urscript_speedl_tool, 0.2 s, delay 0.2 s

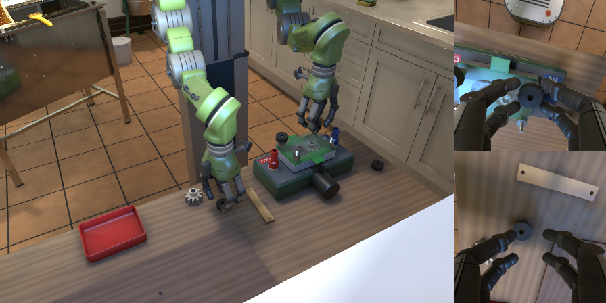R -32 630 624, -1 100 0, 64 0 -77, 33, tips 18 -25 147, 18 25 147, -18 25 147, -18 -25 147. L 229 552 826, 0 100 -1, 78 0 62, 26, tips 18 21 146, 18 -21 147, -18 -21 146, -18 21 146. Base. Camera 1548, -2 61 79, 100 3 0

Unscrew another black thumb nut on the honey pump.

speedl(in_tool([0.000, 0.000, 0.000, 0.00, 0.00, 0.00]), a=5) # right
rq_move(186) # right
set_thumb([0.000, 0.000, 0.000]) # right
set_index([0.000, 0.000, 0.000]) # right
set_middle([0.000, 0.000, 0.000]) # right
set_ring([0.000, 0.000, 0.000]) # right
speedl(in_tool([-0.004, 0.001, 0.003, -0.03, 0.00, 2.02]), a=5) # left
rq_move(202) # left
set_thumb([0.000, 0.000, 0.000]) # left
set_index([0.000, 0.000, 0.000]) # left
set_middle([0.000, 0.000, 0.000]) # left
set_ring([0.000, 0.000, 0.000]) # left
set_base([0.000, 0.000, 0.00])
